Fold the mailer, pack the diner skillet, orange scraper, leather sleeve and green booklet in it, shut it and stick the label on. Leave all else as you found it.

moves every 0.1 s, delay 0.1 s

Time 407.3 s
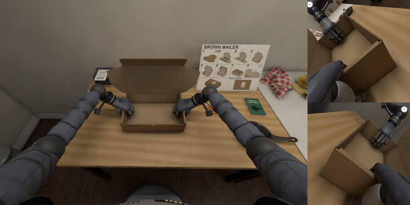C552 R540669354493600500400493499022t515524624i523561626m504562625r487562622l472563610e592612284 L460669355502600502400502505022t514471624i520434625m504434624r487434621l471434609e415612285 E500552

Rt500502500i499503499l501501500 Lt500503500
Rl500499500 Lr500499500
hold
hold
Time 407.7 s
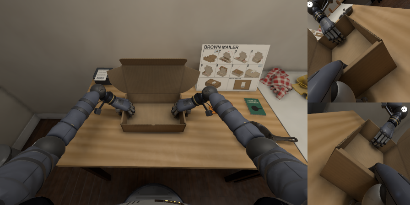C552 R540669354493600500400493499034t515522624i521572625m504571625r487572622l473574609e592612284 L460669355502600502400502505033t514477624i520429625m504429625r487428622l472426609e415612285 E500552

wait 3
R500497497 L500497497
R500489489 L500489489
R500481482 L500481482
R500474481 L500474481
R500469484 L500469484
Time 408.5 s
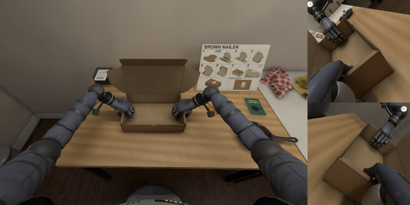C552 R541664349493600500400493499034t515522624i521572625m504571625r487572622l473574609e596612280 L460665351502600502400502505033t514477624i520429625m504429625r487428622l472426609e411613280 E500552

R500463489 L500463489
R500459492 L500459493
R499457493 L500457494
R499464494 L500464494
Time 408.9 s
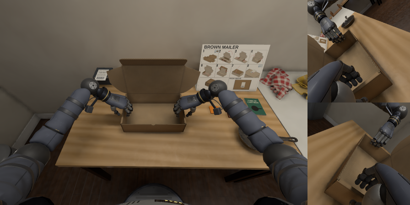C552 R541649344493600501400493499034t515522624i521572625m504571625r487572622l473574609e602609277 L460649346502600502400502505033t514477624i520429625m504429625r487428622l472426609e404611278 E500552

R500481497 L500481496
R500495499 L500496499
hold
hold
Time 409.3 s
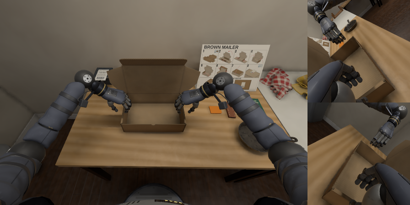C552 R541639343493600501400493499034t515522624i521572625m504571625r487572622l473574609e605607278 L460639344502600502400502505033t514477624i520429625m504429625r487428622l472426609e402609279 E500552

R526491500500504500500 L497472498499500501500
R551481500500508500500 L493444497
R563477499500510500500 L492433496500500502500
R562477499500510500500 L493439496499500502500
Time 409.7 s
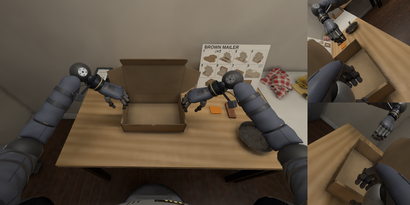C552 R552635343493600501400493505034t515522624i521572625m504571625r487572622l473574609e611604274 L459628343502600501400502505033t514477624i520429625m504429625r487428622l472426609e401605281 E500552

R561477500500510500500 L495462498
R555479500499509500500
R534487500499505500500 L499500500
R511496500
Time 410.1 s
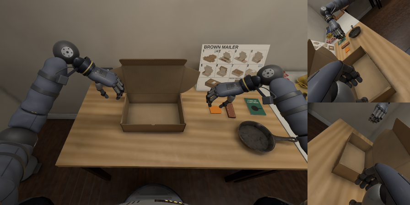C552 R578625343493600502402493520034t515522624i521572625m504571625r487572622l473574609e622595266 L456611342500600500400500505033t514477624i520429625m504429625r487428622l472426609e399599287 E500552

hold
hold
hold
hold
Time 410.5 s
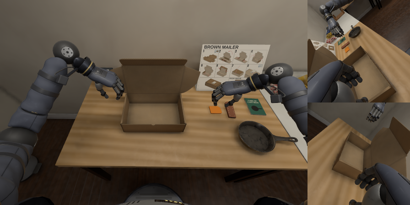C552 R581624342493600501403493521034t515522624i521572625m504571625r487572622l473574609e624594265 L456611342500600500400500505033t514477624i520429625m504429625r487428622l472426609e399599286 E500552

R500500499
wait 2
L500499499
hold
L500500500
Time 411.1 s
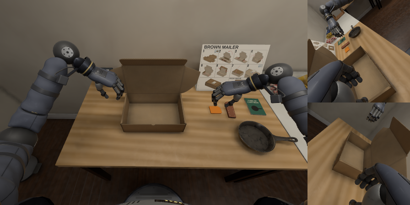C552 R580624342493600501403493521034t515522624i521572625m504571625r487572622l473574609e624594265 L456611342500600500400500505033t514477624i520429625m504429625r487428622l472426609e399599286 E500552

R500504500e501503499 L500505500e500504500
R500512500e501510499 L500512500e500512500
R500519500e501518499 L500519500e500518500
R500524500e500522499 L500524500e500522499
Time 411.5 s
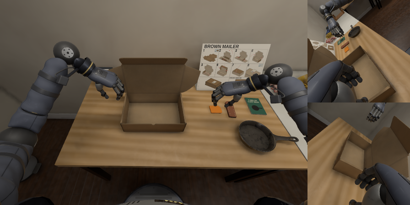C552 R580624342493600502403493521034t515522624i521572625m504571625r487572622l473574609e624594265 L456611342500600500400500505033t514477624i520429625m504429625r487428622l472426609e399599286 E500552

R500525500e500523499 L500525500e500522499
R500523500e500522499 L500522500e500521500
R500520500e500521500 L499520500e500520501
R500520500e500521499 L499521500e500521500
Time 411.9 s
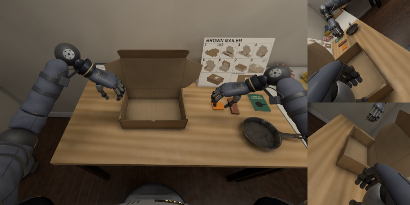C552 R580626342493600501403493521034t515522624i521572625m504571625r487572622l473574609e624595265 L456612342500600500400500505033t514477624i520429625m504429625r487428622l472426609e398599286 E500552

R500520500e500521499 L500521500e501521500
R500517500e501519500 L500517500e501519502
R500509500e501514501 L500509500e500513503
hold
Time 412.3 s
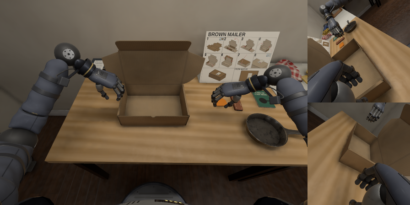C552 R581625342493600501403493521034t515522624i521572625m504571625r487572622l473574609e624594265 L456612342500600500400500505033t514477624i520429625m504429625r487428622l472426609e399599286 E500552

hold
L500500499
hold
hold
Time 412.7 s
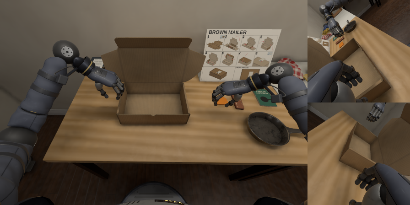C552 R581624342493600501403493521034t515522624i521572625m504571625r487572622l473574609e624594265 L456611342500600500400500505033t514477624i520429625m504429625r487428622l472426609e399598287 E500552

E489499
E464495
E434490
E413487
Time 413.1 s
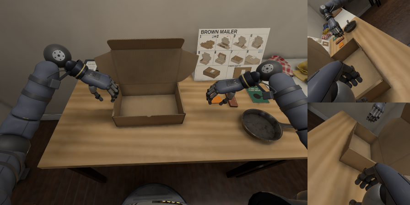C552 R571624348493600501401493513034t515522624i521572625m504571625r487572622l473574609e621594275 L447611338500600500400500497033t514477624i520429625m504429625r487428622l472426609e394599278 E495551

E412487
E434490
hold
hold
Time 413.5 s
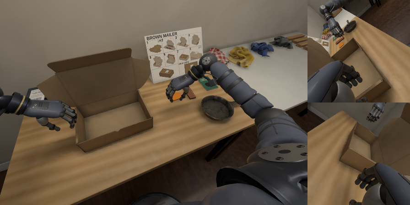C549 R527625364493600498402493479034t515522624i521572625m504571625r487572622l473574609e599595312 L414612313500600500407500463033t514477624i520429625m504429625r487428622l472426609e385600238 E476548

hold
hold
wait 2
R500499499
R500491499
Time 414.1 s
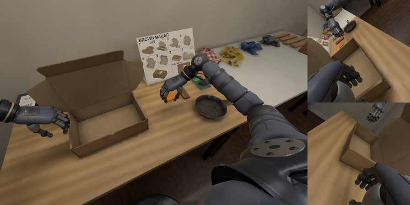C548 R523625365493600498403493476034t515522624i521572625m504571625r487572622l473574609e596595315 L412612310500600500408500460033t514477624i520429625m504429625r487428622l472426609e384600234 E474548

R500482500
R500476500
R500476500
R500485500
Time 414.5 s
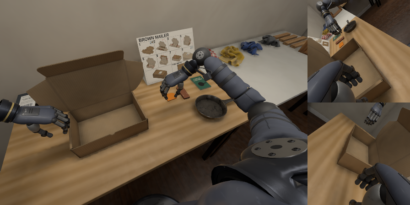C548 R523617365493600498403493476034t515522624i521572625m504571625r487572622l473574609e596593316 L412612310500600500408500460033t514477624i520429625m504429625r487428622l472426609e384600234 E474548

R500495500
hold
R500500500
hold
Rt500497501i500505501m500502500r500499499
Rt500486502i501516502m501511501r501487493l501494499
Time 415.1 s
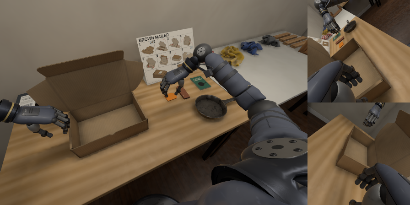C548 R523615365493600498403493476035t515522624i521572625m504571625r487572622l473574609e596592317 L412612310500600500408500460033t514477624i520429625m504429625r487428622l472426609e384600234 E474548

Rt500475501i502523501m502523501r502473477l504477490
Rt500472499i502527498m502530500r502471457l506467472
Rt500479497m502524499r503483454l505472459
Ri501510497r501495473l502489464
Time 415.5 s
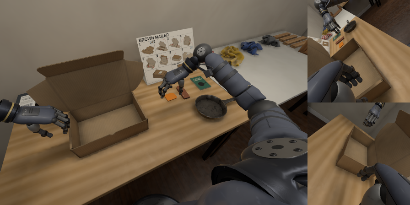C548 R523615365493600498403493476090t515494625i523600626m506598627r490540587l478544589e596592317 L412612310500600500408500460033t514477624i520429625m504429625r487428622l472426609e384600234 E474548

Ri500503499l500499480
Rr500500498
Rr500501497l500500497
Rr500501497e493510499
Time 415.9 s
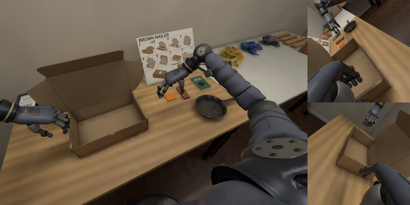C548 R523615365493600498403493476096t515488623i524605624m506606626r490539569l478539561e596592317 L412612310500600500408500460033t514477624i520429625m504429625r487428622l472426609e384600234 E474548

Re484521498
R500500500e479525497
Re476524497
Re474523498
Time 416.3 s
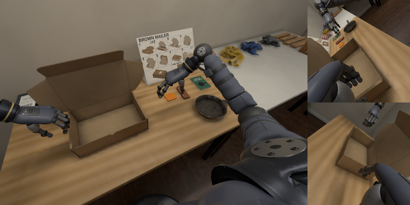C548 R523615365493600498403492476096t515488623i524606624m507606626r490540566l478539560e588602316 L412612310500600500408500460033t514477624i520429625m504429625r487428622l472426609e384600234 E474548

Re473521498
Re481513499
hold
hold
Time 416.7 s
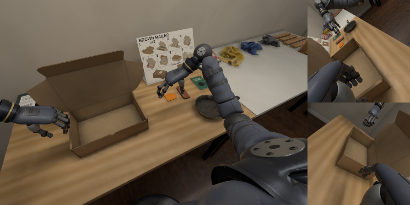C548 R523615365493600498403493476096t515488623i524606624m507606626r490540566l478539560e580608315 L412612310500600500408500460033t514477624i520429625m504429625r487428622l472426609e385600234 E474548

hold
R527501505496512501500t500507501i500492501m500493499e532490490 L483500491
R555502511491524503500t500511501i500488501m500488499e555482480 L465500483
R567501512489528504500t500512501i500489501m500488500e548485476 L460499479
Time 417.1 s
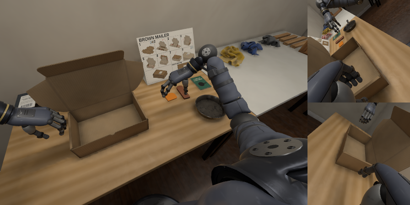C548 R531615366492600495401491489094t515492624i523600626m506602625r490540566l478539560e586606313 L407612307500600500408500460034t514477624i520429625m504429625r487428622l472426609e384599232 E474548

R566501512488528504500t500513500i500494498m500487500 L463499480e484484476
R564502513488528504500t500512500i500492499m500487500 L475500488e487485483
R564502513489528503500t500512500i500490500m500488500
R565503512488528503500t500506500i500495500m500495500
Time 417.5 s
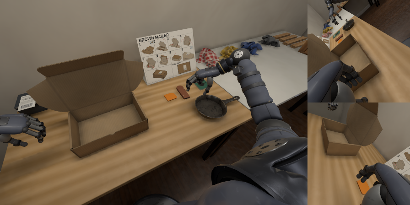C548 R559616372480597483406486533064t515508624i523588625m506585625r490540566l478539560e602601304 L394612301500600500408500460034t514477624i520429625m504429625r487428622l472426609e378594224 E474548

R566503512488528503500t500504500i500495500m500497500
R566502512489528503500t500501500i500499500
R564502511489528503500t500509499i500495500m500495499r500500498l501501498
R563504511488527503500t500502500i500499500m500499500r500500499l501500500
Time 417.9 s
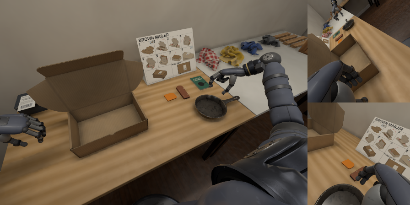C548 R587616377466591478430491570054t515513624i523583625m506581625r490540566l478539560e609597298 L394612301500600500408500460034t514477624i520429625m504429625r487428622l472426609e377594223 E474548

R559508510489525502500t501509499i500494499m500496499r500500498l500500499
R541519507493518501500t500496501i501500500m500502501r500500501l500500501 L500500500
R521530503496509500500t500496500
R507523501
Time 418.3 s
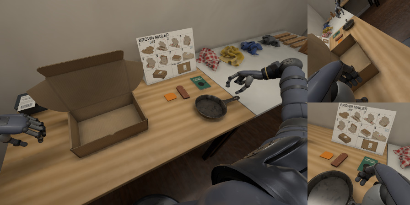C548 R608622380455587478455499589047t515517624i524579625m506579625r490540565l479539559e612592299 L394612301500600500408500460034t514477624i520429625m504429625r487428622l472426609e377594223 E474548

R501508501500501499500
Rt500499500
hold
hold
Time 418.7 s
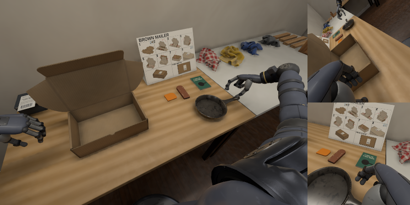C548 R609626380455587479457500590052t515513624i524580625m506580626r490540566l479539560e612593299 L394612301500600500408500460034t514477624i520429625m504429625r487428622l472426609e378594223 E474548

hold
R500518500
R500534499
R499537499
R500532500
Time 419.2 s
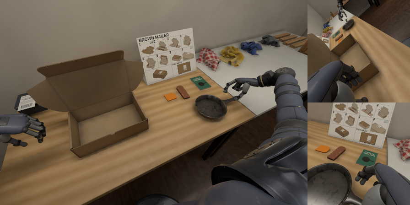C548 R609633380455587478457500590052t515513624i524580625m506580626r490540566l479539560e610595299 L394612301500600500408500460034t514477624i520429625m504429625r487428622l472426609e378594224 E474548

R500526500
R500519500
R500510500
hold
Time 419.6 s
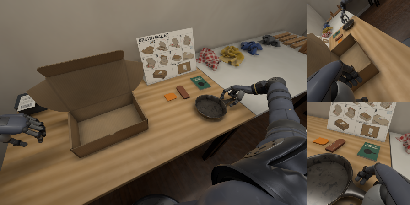C548 R609645380455587478457500590052t515513624i524580625m506580626r490540566l479539560e607597301 L394612301500600500408500460034t514477624i520429625m504429625r487428622l472426609e378594223 E474548

hold
Rt500504500i500496500m500495500
Rt500505500i500495500
Rt500505500i499495500m500495500
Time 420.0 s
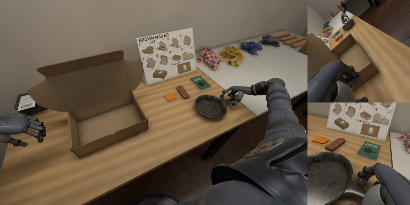C548 R609646380455587479457500590048t515515624i524578625m506578626r490540566l479539560e607598301 L394612301500600500408500460034t514477624i520429625m504429625r487428622l472426609e378594223 E474548

Rt500504500i500495500m500495500
Rt500504500i500495500m500495500
Rt500504500i500495500m500495500
Rt500504500i500494500m500494500
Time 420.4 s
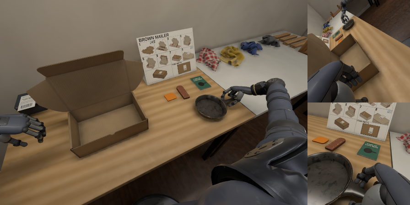C548 R609646380456587479457500590037t515520624i524572626m506571626r490540566l479539560e607598301 L394612301500600500408500460034t514477624i520429625m504429625r487428622l472426609e378594223 E474548

Rt500504500i500499500m500494500
Rt500504500m500494500
Rt500504500m500494500
Rt500504500m500494500
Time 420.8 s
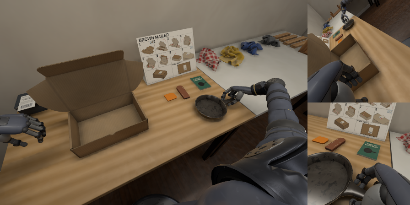C548 R609646380456587479457500590027t515525624i524571626m506563626r490540566l479539560e607598301 L394612301500600500408500460034t514477624i520429625m504429625r487428622l472426609e378594223 E474548

Rt500504500m500494500
Rt500504500m500494500
Rt500504500m500494500
Rt500504500m500494500
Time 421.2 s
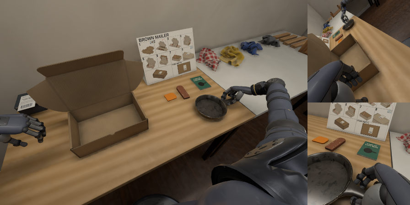C548 R609646380456587479457500590020t515529624i524571626m506556626r490540566l479539560e607598301 L394612301500600500408500460034t514477624i520429625m504429625r487428622l472426609e378594223 E474548

Rt500506498i499496499m500497498
Rt502519493i499488497m499492494r500500498l500500498
Rt503532486i498482495m499487491r500500497
Rt504535484i498481495m499486492r500500497l501500497
